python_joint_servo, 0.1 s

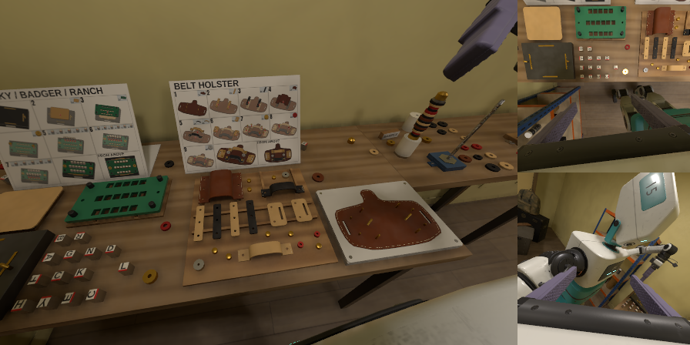R joints 36 66 10 113 -11 101 -61, 192 -234 425, -46 85 -24, 77 52 36, 128. L joints 142 69 -101 118 126 -114 56, 300 309 315, 0 0 -100, 0 -100 0, 128. Torso joints 374. Base. Head -16 46. Camera 148 -23 486, 67 -19 -71, -28 -96 0
right.servo_j([0.634, 1.147, 0.177, 1.981, -0.184, 1.758, -1.061])
right.gripper.move(0.128)
left.servo_j([2.480, 1.197, -1.754, 2.061, 2.202, -1.985, 0.970])
left.gripper.move(0.128)
torso.move(0.374)
base.move(0.000, 0.000, 0.000)
head.move(-0.281, 0.797)

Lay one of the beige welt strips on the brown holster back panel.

right.servo_j([0.783, 1.078, -0.052, 1.955, -0.308, 1.784, -0.836])
